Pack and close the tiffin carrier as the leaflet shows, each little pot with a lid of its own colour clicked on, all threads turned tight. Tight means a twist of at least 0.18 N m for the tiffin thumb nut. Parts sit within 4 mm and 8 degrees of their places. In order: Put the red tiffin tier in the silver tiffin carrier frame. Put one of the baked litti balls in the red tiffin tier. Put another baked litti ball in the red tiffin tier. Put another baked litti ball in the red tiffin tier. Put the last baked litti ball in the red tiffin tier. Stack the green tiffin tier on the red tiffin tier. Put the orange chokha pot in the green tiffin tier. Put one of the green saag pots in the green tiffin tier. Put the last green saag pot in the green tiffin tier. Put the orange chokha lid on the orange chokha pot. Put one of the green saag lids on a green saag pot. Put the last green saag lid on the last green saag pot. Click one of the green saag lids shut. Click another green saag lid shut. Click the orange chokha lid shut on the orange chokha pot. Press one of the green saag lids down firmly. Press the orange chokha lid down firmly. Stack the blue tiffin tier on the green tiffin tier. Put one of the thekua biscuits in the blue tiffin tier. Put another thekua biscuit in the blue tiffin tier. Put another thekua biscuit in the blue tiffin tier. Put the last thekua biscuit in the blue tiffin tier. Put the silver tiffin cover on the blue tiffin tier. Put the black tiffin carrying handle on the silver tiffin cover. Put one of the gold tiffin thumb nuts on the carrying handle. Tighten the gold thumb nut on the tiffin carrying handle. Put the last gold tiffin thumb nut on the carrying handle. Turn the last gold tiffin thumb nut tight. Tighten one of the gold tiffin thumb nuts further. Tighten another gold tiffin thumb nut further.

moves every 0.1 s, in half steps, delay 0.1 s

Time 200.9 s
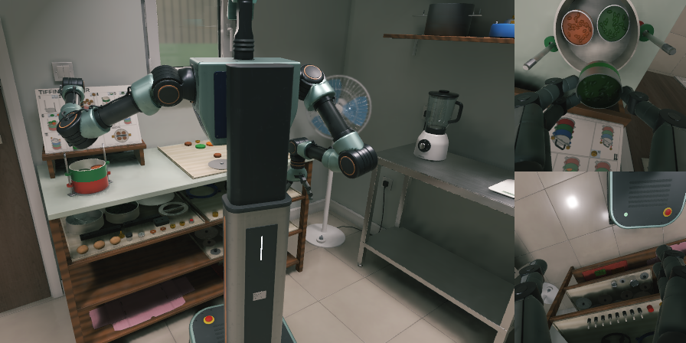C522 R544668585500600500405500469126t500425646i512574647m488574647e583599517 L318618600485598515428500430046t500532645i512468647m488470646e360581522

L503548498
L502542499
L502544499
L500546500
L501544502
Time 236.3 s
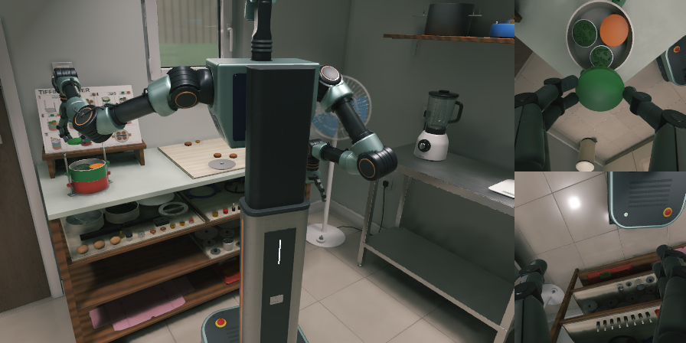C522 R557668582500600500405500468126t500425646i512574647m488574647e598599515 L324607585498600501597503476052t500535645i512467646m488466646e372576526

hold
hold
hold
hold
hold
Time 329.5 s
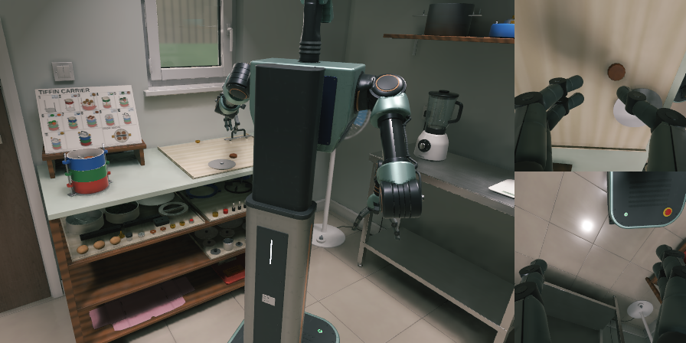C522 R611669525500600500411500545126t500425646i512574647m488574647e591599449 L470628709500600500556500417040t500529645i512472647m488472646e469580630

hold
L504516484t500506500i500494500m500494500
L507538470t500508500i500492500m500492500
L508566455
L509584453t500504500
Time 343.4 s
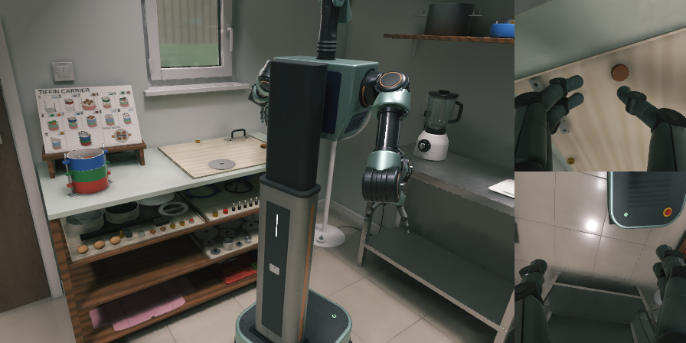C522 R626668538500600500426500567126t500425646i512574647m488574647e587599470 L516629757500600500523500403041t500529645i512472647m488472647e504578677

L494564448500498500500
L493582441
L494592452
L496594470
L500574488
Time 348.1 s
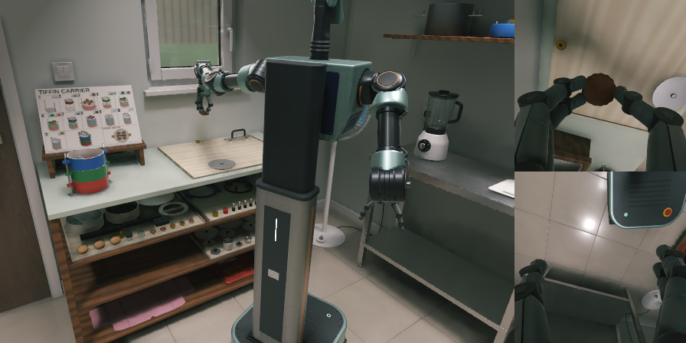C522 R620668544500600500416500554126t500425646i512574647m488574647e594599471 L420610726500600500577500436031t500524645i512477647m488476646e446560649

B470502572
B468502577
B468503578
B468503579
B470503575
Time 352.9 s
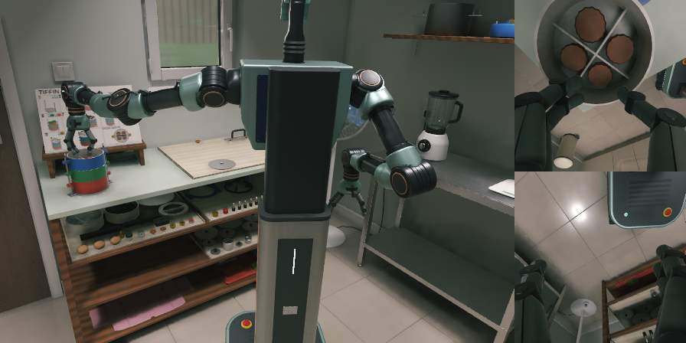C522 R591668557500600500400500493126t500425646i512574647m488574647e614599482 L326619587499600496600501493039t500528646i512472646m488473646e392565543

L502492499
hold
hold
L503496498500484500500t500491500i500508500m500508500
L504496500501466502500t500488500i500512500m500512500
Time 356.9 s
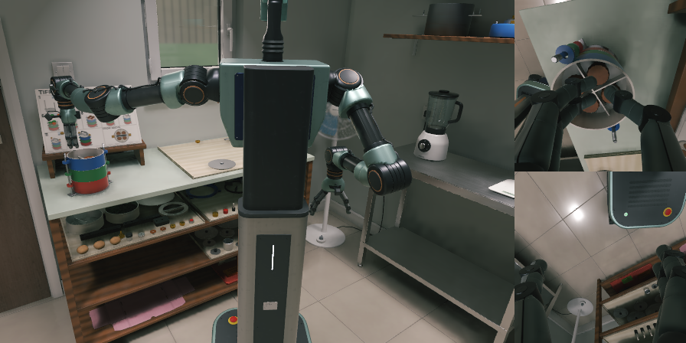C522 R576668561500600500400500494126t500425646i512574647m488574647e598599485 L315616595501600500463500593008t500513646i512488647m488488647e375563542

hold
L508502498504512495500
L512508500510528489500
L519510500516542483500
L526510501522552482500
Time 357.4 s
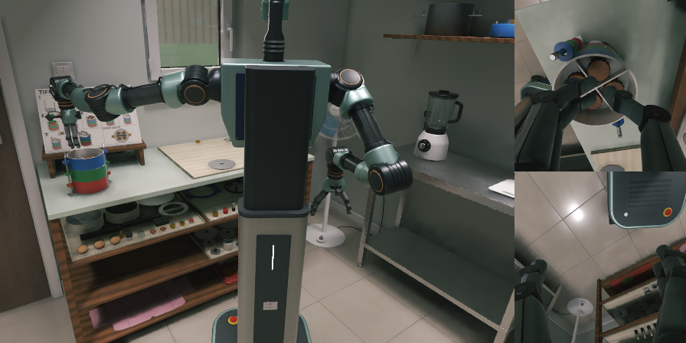C522 R577668561500600500400500494126t500425646i512574647m488574647e598599485 L317617595506600505477497597008t500513646i512488647m488488647e375562541

L531514500526556482500
L529518499529556482500
L525520499525546487500
L521520499521534492500
L513526499514520496500
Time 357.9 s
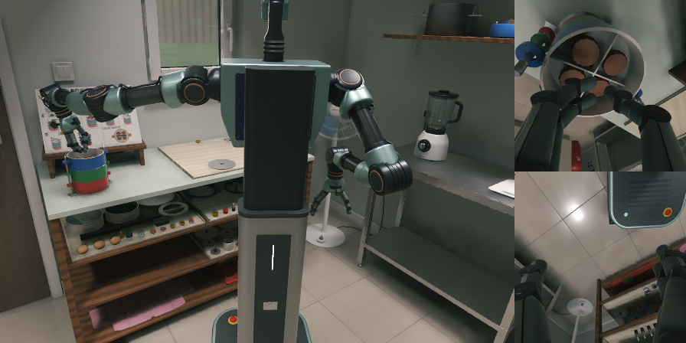C522 R577668561500600500400500494126t500425646i512574647m488574647e598599485 L324621596525595519518476595008t500513646i512488647m488488647e375562539

L506530499506508499500
L504530500
L503522501
L503512501
hold
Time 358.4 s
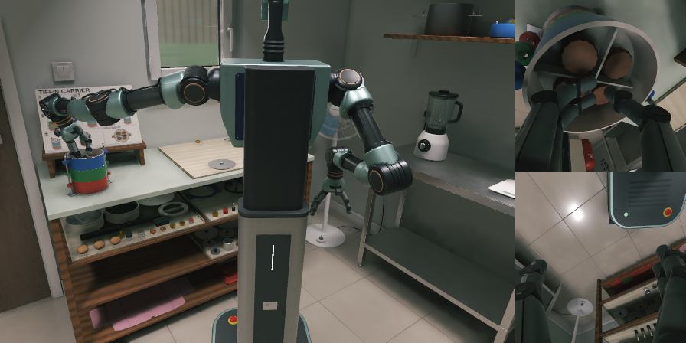C522 R577668561500600500400500494126t500425646i512574647m488574647e598599485 L326629596529593522527470591007t500513646i512489646m488488647e376566541

L503500498
hold
Li500497501
hold
L500502500i500496502
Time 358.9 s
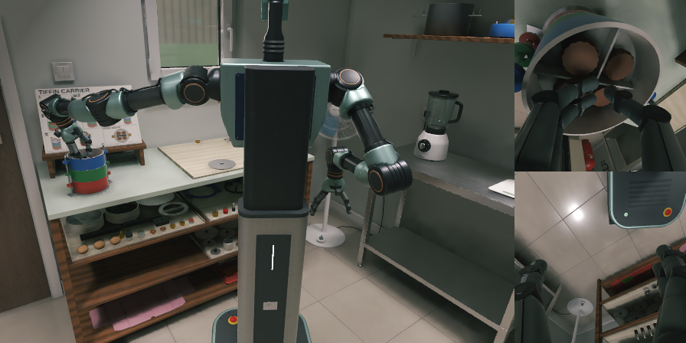C522 R577668561500600500400500494126t500425646i512574647m488574647e598599485 L326629596529593522527470591007t500513646i512490646m488488647e376566541

L498504501i500496502
Li500495502
L500502500i500494503
L497502499
L496502500i500493503
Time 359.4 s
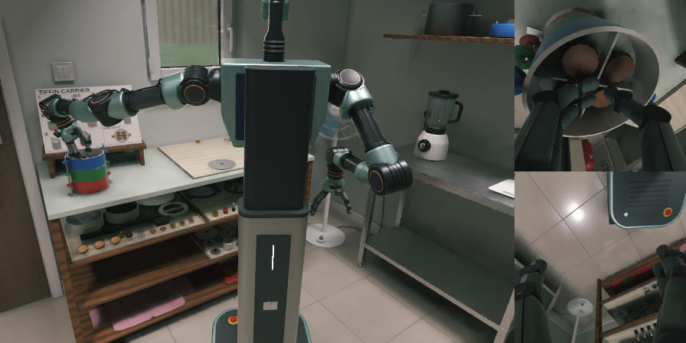C522 R577668561500600500400500494126t500425646i512574647m488574647e598599485 L325630596529593523527469591007t500513646i512491646m488488647e376567544

hold
L501500497i500493502
L502496496
L503490498i500493502
hold
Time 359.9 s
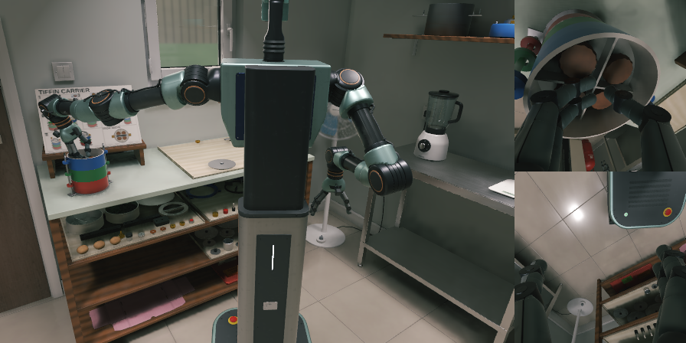C522 R577668561500600500400500494126t500425646i512574647m488574647e598599485 L324629596529593522527470591009t500513646i512486648m488488647e376567545

hold
Li500499500
Li500501500
L503492498
L503472498i500502499
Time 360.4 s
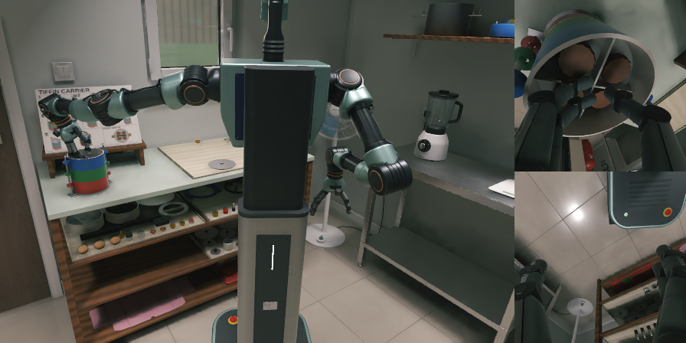C522 R577668561500600500400500494126t500425646i512574647m488574647e598599485 L324629596529593522527470591010t500513646i512484648m488488647e376566544

L503450498i500503499
L503432498i500503499
L503428498
L502450499
hold
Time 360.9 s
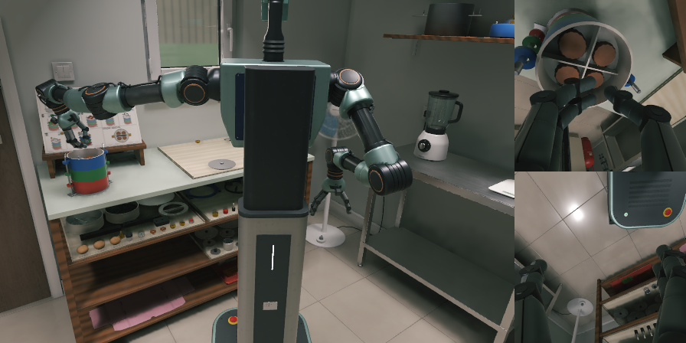C522 R577668561500600500400500494126t500425646i512574647m488574647e598599485 L324614596529593522527470592009t500513646i512487647m488488647e374560539

L502496499
L502498499
L505496501500502500500t500504500i500497500m500496500
L519494516501506502500t500510500i500491500m500490500
L537492538500510504500
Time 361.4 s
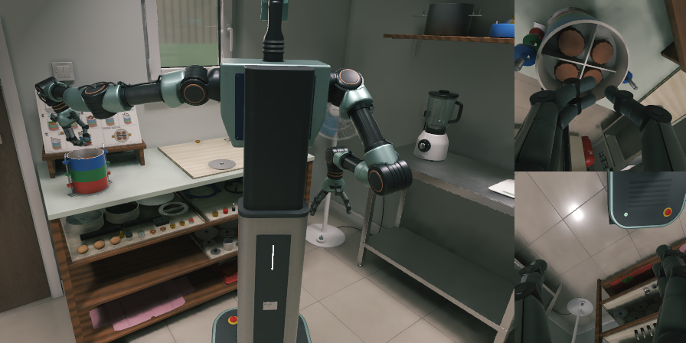C522 R577668561500600500400500494126t500425646i512574647m488574647e598599485 L325614597529593522528470591012t500515646i512486647m488487647e374560539

L558488561500514507500
L574486577501518509500
L582486586502520511500
L581488587503520510500
L577490584502520508500
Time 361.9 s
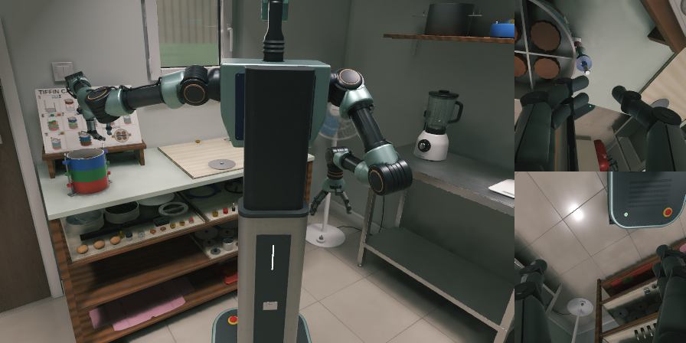C522 R577668561500600500400500494126t500425646i512574647m488574647e598599485 L344611618524595518546472585028t500523646i512478647m488478647e376566544

L566494575500518507500
L545500552501512506500
L531506532500508504500
L537512522500508504500
L552518520500510504500
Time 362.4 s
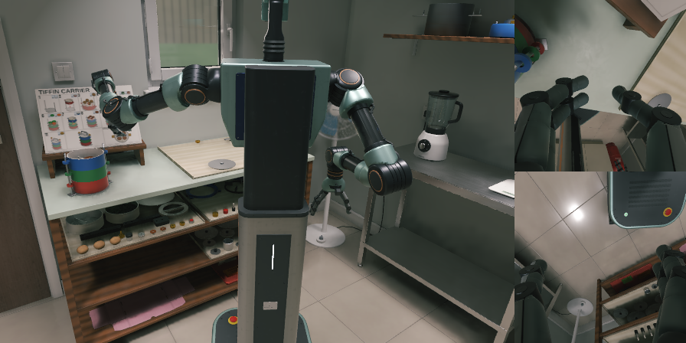C522 R577668561500600500400500494126t500425646i512574647m488574647e598599485 L357612632521597515557475578028t500523646i512478647m488478647e383575556

L577526526501514506500
L598532534500518507500
L612534538499520510500
L613534537499522510500
L611534536500522507500
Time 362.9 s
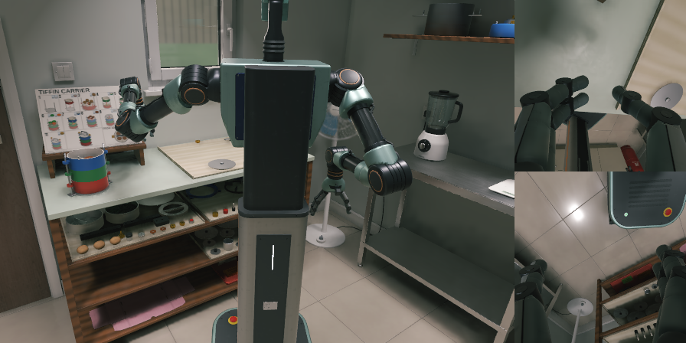C522 R577668561500600500400500494126t500425646i512574647m488574647e598599485 L380620640516598512570480569028t500523646i512478647m488478647e390586560

L609532537500522507500
L612532538498522508500
L611530536498520508500
L611532536498520508500
L613532537498520508500
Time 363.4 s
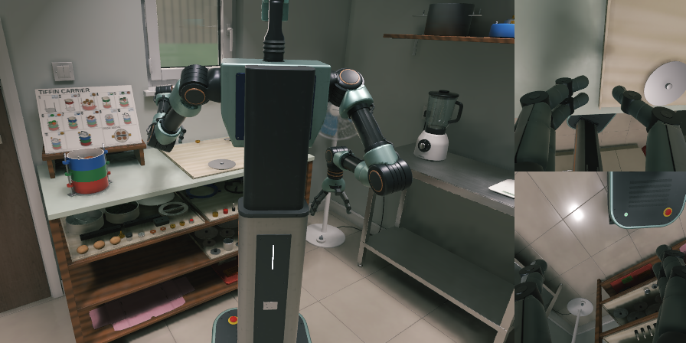C522 R577668561500600500400500494126t500425646i512574647m488574647e598599485 L413631652510599507585487552028t500523646i512478647m488478647e418602574

L611532536498520508500
L610532534498522508500
L611532536495522508500
L608530535495520508500
L608530535497520507500
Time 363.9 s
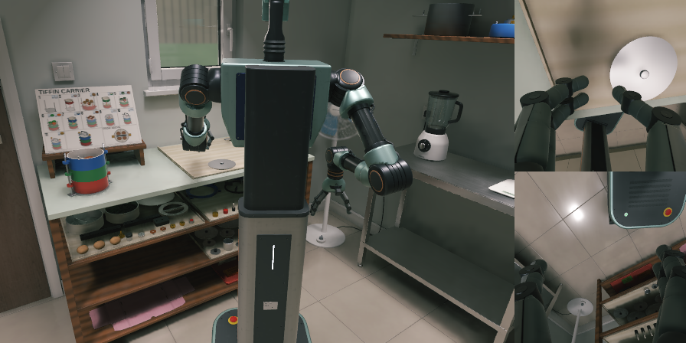C522 R577668561500600500400500494126t500425646i512574647m488574647e598599485 L440639661505600502593495536028t500523646i512478647m488478647e441604583

L599528532499518505500
L577522523499514505500
L554514516499510503500
L525506506501506502500
L507500500
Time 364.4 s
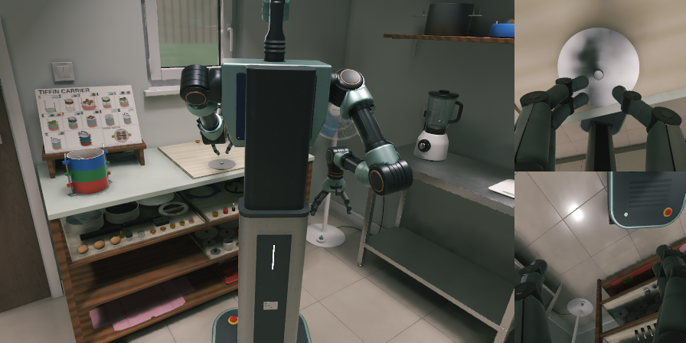C522 R577669561500600500400500494126t500425646i512574647m488574647e598599485 L461646668500600500597500523028t500523646i512478647m488478647e459599589

hold
hold
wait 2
L496498498
L493500497
hold
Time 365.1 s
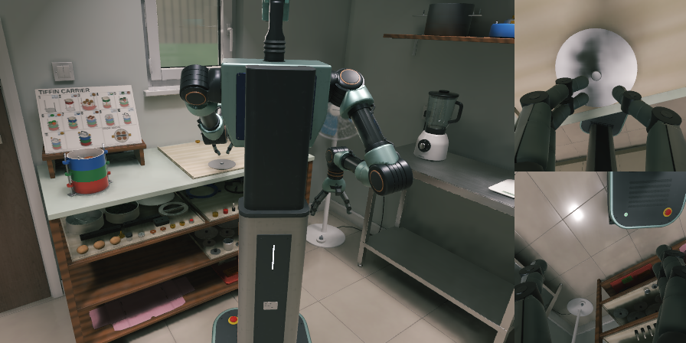C522 R577669561500600500400500494126t500425646i512574647m488574647e598599485 L461646668500600500597500523028t500523646i512478647m488478647e459599589

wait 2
Lt500501500i500498500m500498500
Lt500512504i500488503m500488503
Lt500528505i500471504m500471504
Lt500541502i500458501m500461502
Lt500538497i500460497m500463498
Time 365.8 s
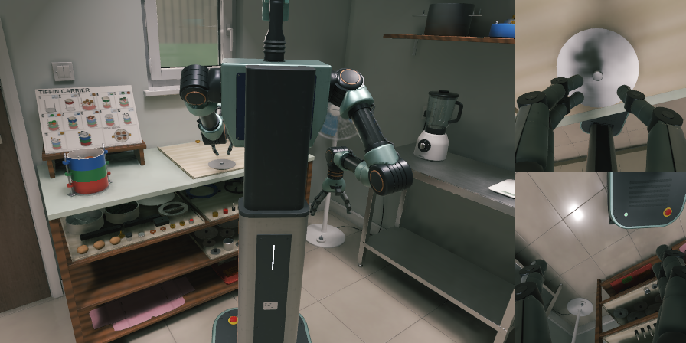C522 R577669561500600500400500494126t500425646i512574647m488574647e598599485 L460646668500600500597500523051t500535649i512466650m488467650e459599589

Li500474495m500473495
Lt500513496
hold
hold
Lt500494499i500506500m500506500
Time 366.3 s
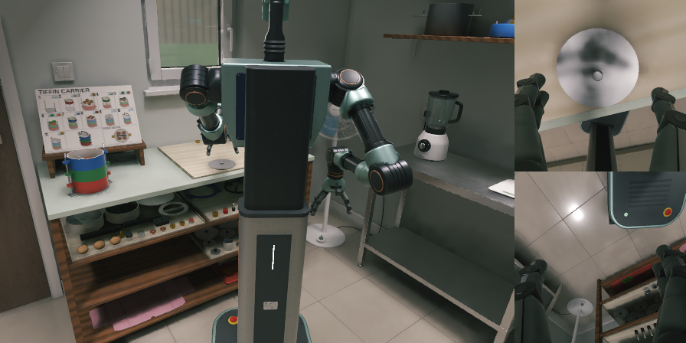C522 R577669561500600500400500494126t500425646i512574647m488574647e598599485 L460646668500600500597500523126t500573646i512427647m488427647e459599589

Lt500488500i500512500m500512500
Li500511500m500512500
Lt500491499i500511499m500511499
Lt500493500i500511500m500511500
Lt500494500i500511500m500511500
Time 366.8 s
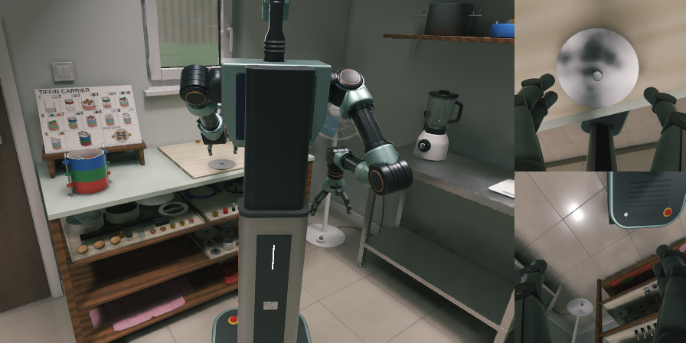C522 R577669561500600500400500494126t500425646i512574647m488574647e598599485 L460646668500600500597500523101t500560646i512442647m488442647e459599589

Lt500494500i500512500m500512500
Lt500494500i500512497m500512496
Lt500493499i500512492m500512491
Lt500492500i500513486m500513485
Lt500491497i500511487m500511488
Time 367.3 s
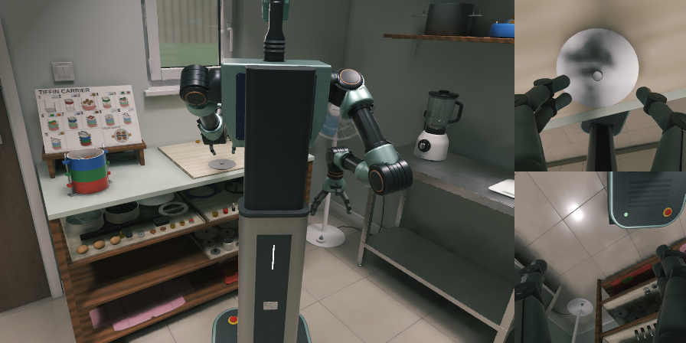C522 R577669561500600500400500494126t500425646i512574647m488574647e598599485 L460646668500600500597500523073t500551645i512461642m488462641e459599589

Lt500491494i500510492m500511493
Lt500491490i500510496m500510497
Lt500487486i500508499m500506499
Lt500489489m500505499
Lt500491494
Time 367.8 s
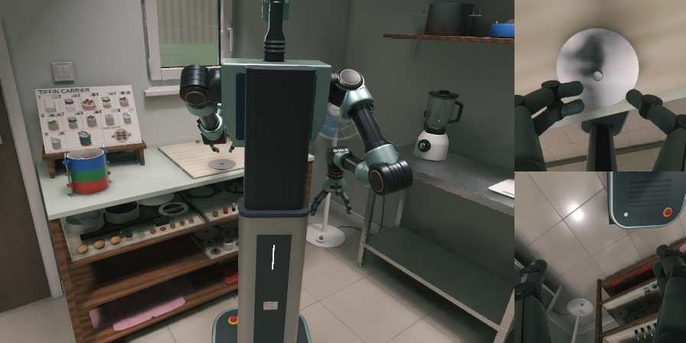C522 R577669561500600500400500494126t500425646i512574647m488574647e598599485 L460646668500600500597500523041t500534633i512476631m488476631e459599589

Lt500494499
Lt500495500
Lt500495500
hold
hold
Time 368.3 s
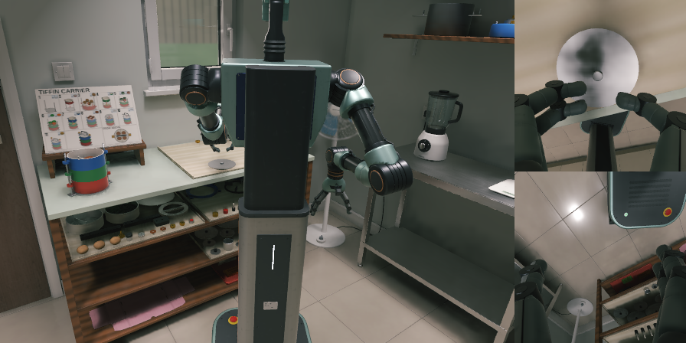C522 R577669561500600500400500494126t500425646i512574647m488574647e598599485 L460646668500600500597500523030t500524629i512478631m488478630e459599589

hold
L497516499
L496536498
L495554499499498498500
L496562498
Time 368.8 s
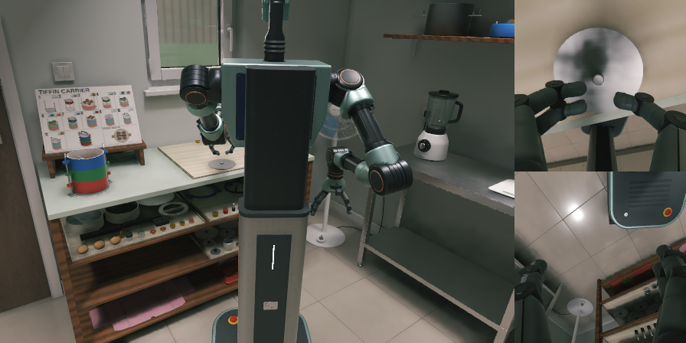C522 R577669561500600500400500494126t500425646i512574647m488574647e598599485 L460652668500600500597500523028t500523629i512478631m488478630e459599589

L497554499
L499538498
L499516498
hold
hold
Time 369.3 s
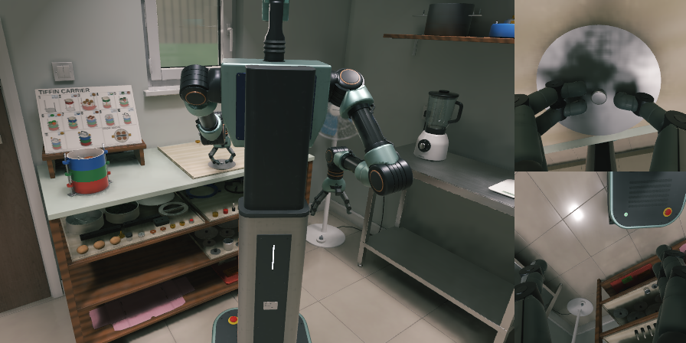C522 R577669561500600500400500494126t500425646i512574647m488574647e598599485 L460662668501600500597500523028t500523629i512478631m488478630e458599589

L499498498
Lt500497500i500504500m500504500
Lt500496500i500505500m500505500
Li500505500
Lt500497500i500505500m500505500
Lt500497500i500505500m500505500
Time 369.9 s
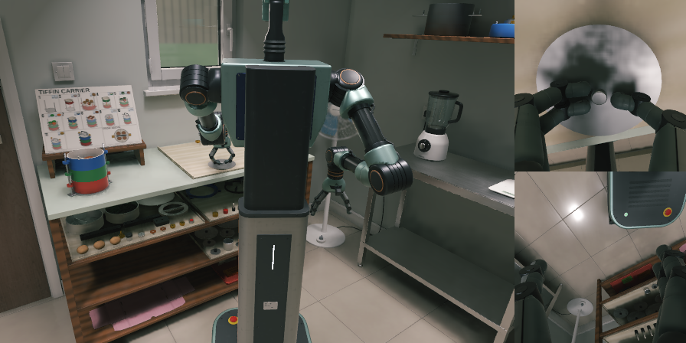C522 R577669561500600500400500494126t500425646i512574647m488574647e598599485 L460663668501600500597500524020t500520629i512482631m488483630e458599589

Lt500497500i500505500m500505500
Lt500496500i500505500m500505500
Lt500496500i500505500m500505500
Lt500496500i500505500m500505500
Lt500501500i500503500m500499500
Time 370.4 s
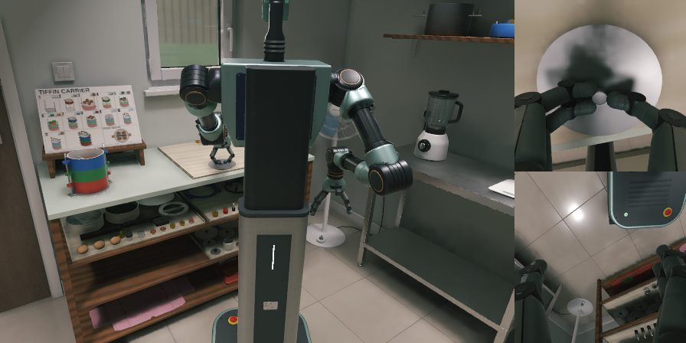C522 R577669561500600500400500494126t500425646i512574647m488574647e598599485 L460662668501600500597500524010t500516630i512489632m488489631e458599589

Lt500496497i500504497m500503498
Lt500491494i500507495m500507495
L499496498t500489493i500508494m500509495
R499498498 L499486498t500492496i500507496m500507497
L499476498t500491496i500508496m500508496
L501468497
L496462498i500509495m500509495
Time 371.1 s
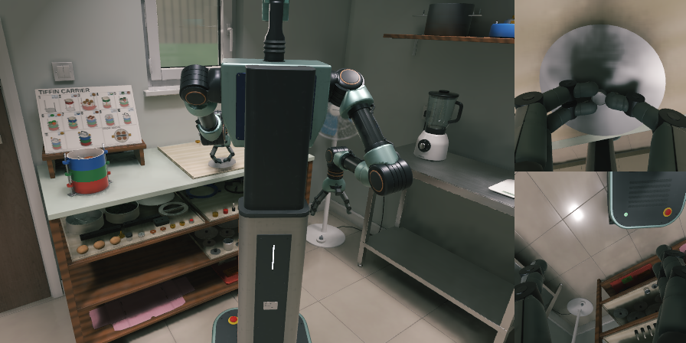C522 R577668561500600500400500494126t500425646i512574647m488574647e598599485 L459660668501600500597500524007t500514629i512490631m488489631e458599589

L477452493500504500500t500490495i500510494m500510494
L452440487500510500500t500489494i500511493m500511493
L423438477500514500500t500489493
L400444469500518500500m500512493
L384450467500520500500
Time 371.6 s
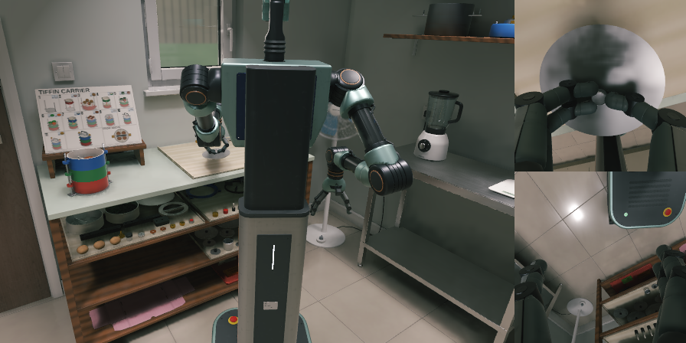C522 R577669561500600500400500494126t500425646i512574647m488574647e598599485 L450647666500600500598500517007t500514629i512490631m488489631e452601587

L382456466498520501500
L383462468497520499500
L382464466499522498500
L379464466500522500500
L381466465500520500500
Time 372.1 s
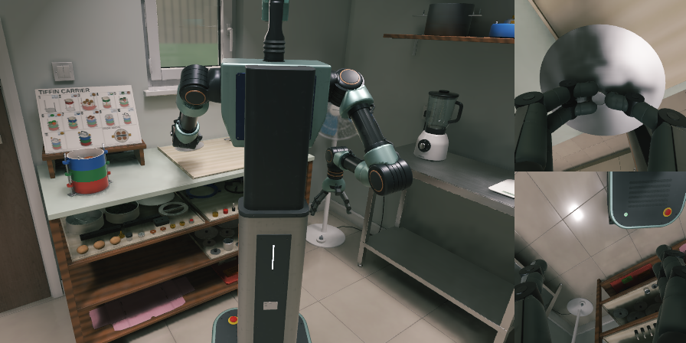C522 R577668561500600500400500494126t500425646i512574647m488574647e598599485 L418635657501600500600499498007t500514629i512490631m488489631e429601582

L384466463500520500500
L382464459498522501500
L385466457498522501500
L384464455500520500500
L389466452500520500500
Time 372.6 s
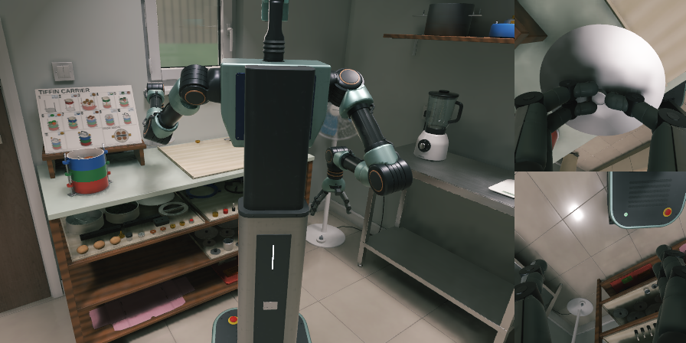C522 R577668561500600500400500494126t500425646i512574647m488574647e598599485 L382626646500600499597499475007t500514629i512490631m488489631e402590573

L391464447501522502500t500489494i500512492m500512492
L394462440501522502500
L397464434500520500500
L401466429500520500500
L403468425501520502500
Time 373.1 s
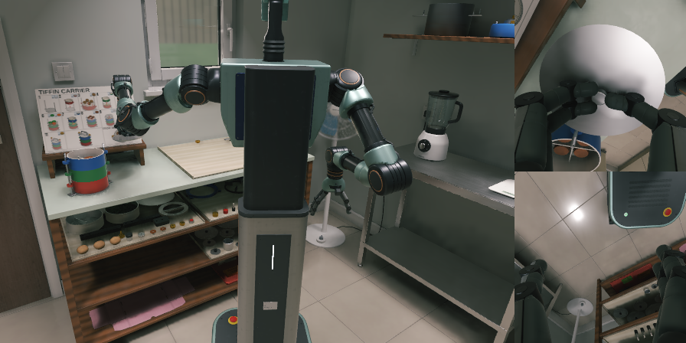C522 R577668561500600500400500494126t500425646i512574647m488574647e598599485 L355618632501600499591499458007t500514629i512490631m488489631e389581564

L406474426501520502500
L412480427500520500500
L430490442498516501500
L454498462499510503500
L479500480
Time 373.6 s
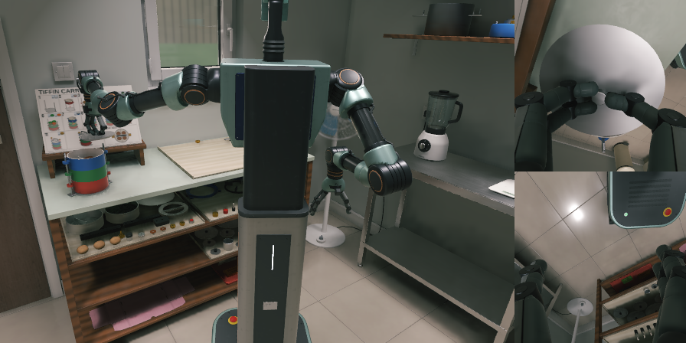C522 R577668561500600500400500494126t500425646i512574647m488574647e598599485 L330613613500600499582499443007t500514629i512490631m488489631e380570554

L495498491
L503496498500500500500t500490495
hold
B499500500
B492496500
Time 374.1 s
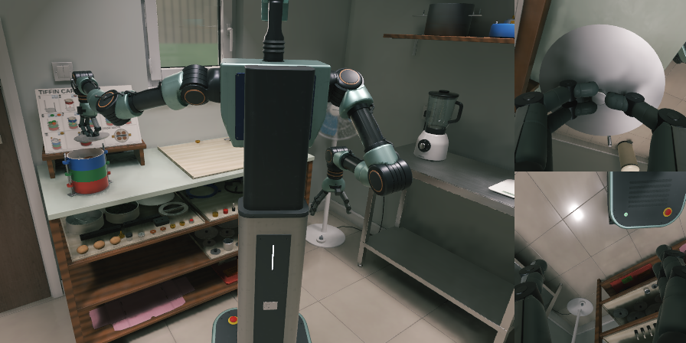C522 R577668561500600500400500494126t500425646i512574647m488574647e598599485 L327613611500600499581500441007t500514629i512490631m488490631e379569553

L501496497 B480491500
B473487500
B475488499
B487494499
hold
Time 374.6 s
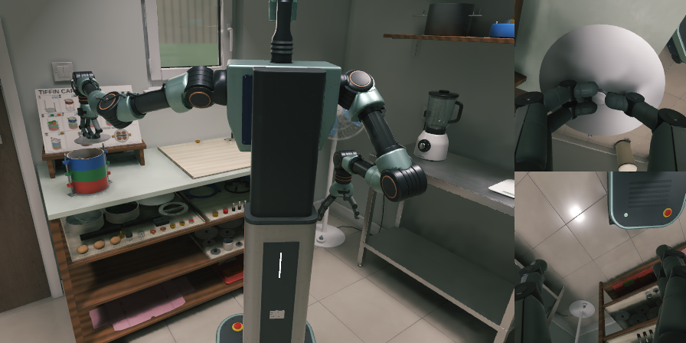C522 R584668549499600501400499494126t500425646i512574647m488574647e604599474 L334611598499600500581501441007t500514629i512490631m488490631e385568542

hold
hold
hold
hold
hold
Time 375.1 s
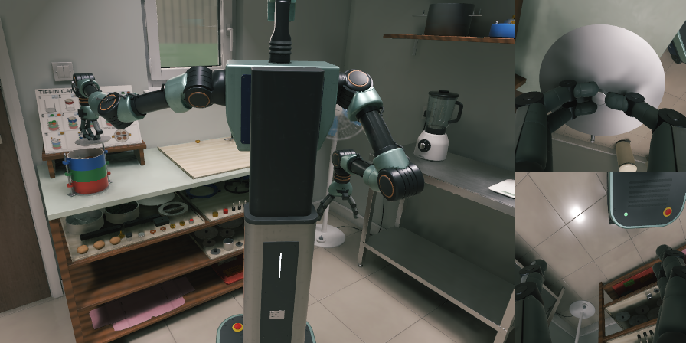C522 R582668552500600500400500495126t500425646i512574647m488574647e603599475 L332614602500600499581499441007t500514629i512490631m488490631e384569543

hold
hold
Lt500490496m500513491
L501498497
L491504489502500503500
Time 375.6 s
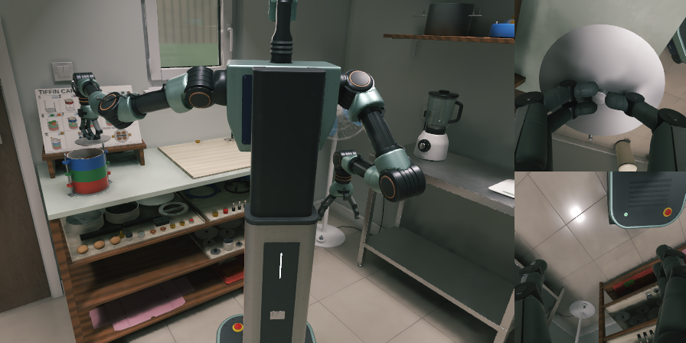C522 R582668551500600500400500494126t500425646i512574647m488574647e603599475 L332613601500600499581499441007t500514629i512490631m488490631e384569543

L479512480504500507500
L470528474502500508500
L468538475502500508500
L478538483503500505500
L493532492502500503500
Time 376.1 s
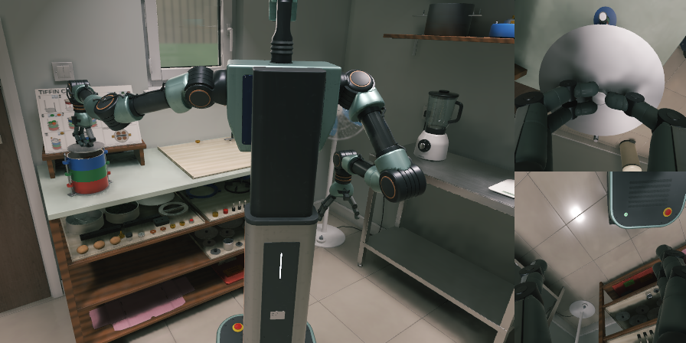C522 R582668551500600500400500494126t500425646i512574647m488574647e603599475 L325621596494600501581505441007t500514629i512490631m488490631e383569538

L502518499
hold
hold
hold
hold
hold
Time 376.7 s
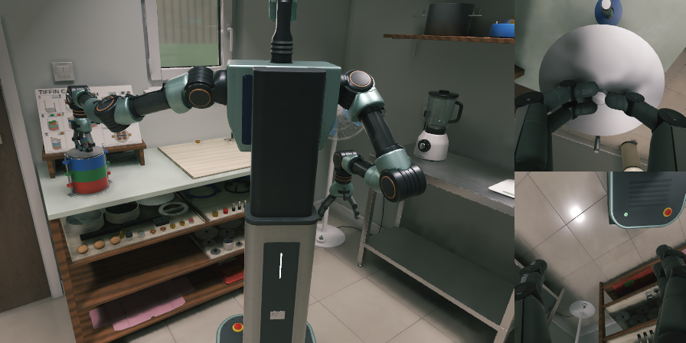C522 R582668551500600500400500494126t500425646i512574647m488574647e603599475 L325624596494600502581506441007t500514630i512490631m488490631e383570537

L505494497
hold
hold
hold
L503502498
L503506498
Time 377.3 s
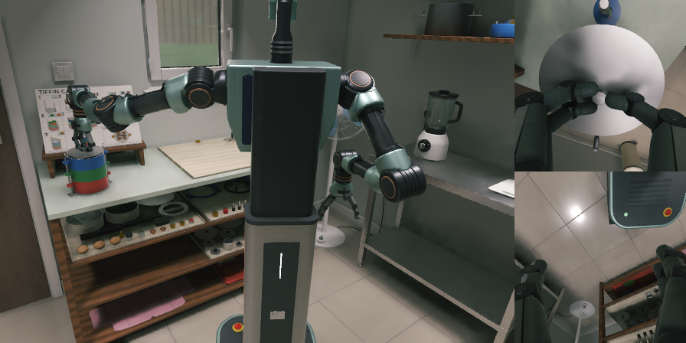C522 R582668551500600500400500494126t500425646i512574647m488574647e603599475 L325624596494600502581506441007t500514630i512490631m488490631e383570537

L503506498
L502504499
L502500499
hold
hold
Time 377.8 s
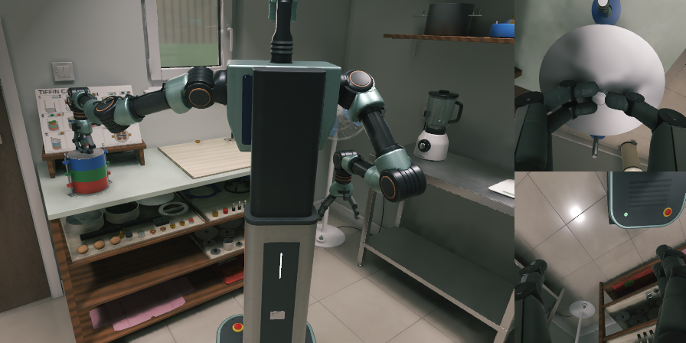C522 R582668551500600500400500494126t500425646i512574647m488574647e603599475 L325626596494600502581506441007t500514629i512490631m488490631e383570537

Lt500495498i500506496m500507495
Lt500499500i500501500m500501500
Lt500502500i500498500m500498500
Lt500503500i500497500m500497500
Lt500504500i500496500m500496500
Lt500508500i500490499m500491499
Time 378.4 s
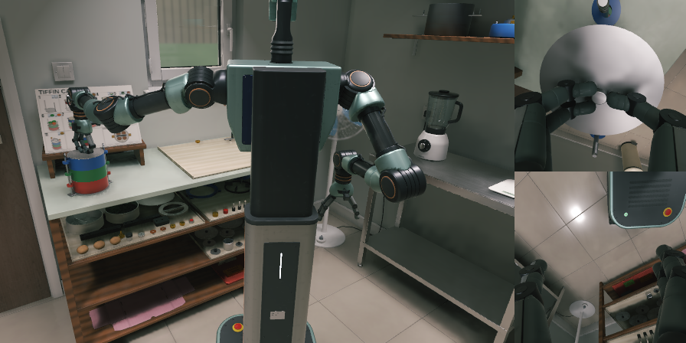C522 R582668551500600500400500494126t500425646i512574647m488574647e603599475 L325626596494600502581506441013t500517630i512487632m488487631e383570537

Li500490499m500491499
Li500493499
L503498498
hold
hold
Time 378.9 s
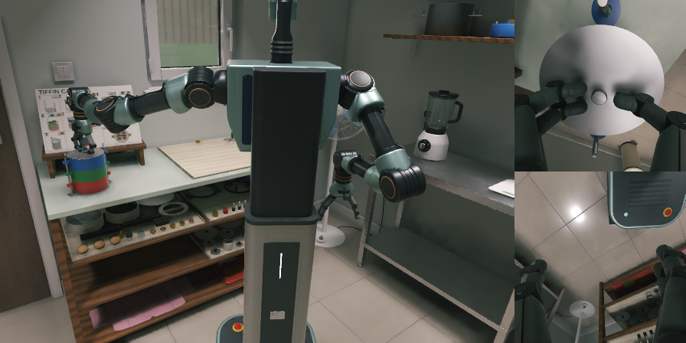C522 R582668551500600500400500494126t500425646i512574647m488574647e603599475 L325626596494600502581506441028t500523629i512478631m488478630e383570537

hold
L502490499
L502476499
L502462499
L503454498
L503462498
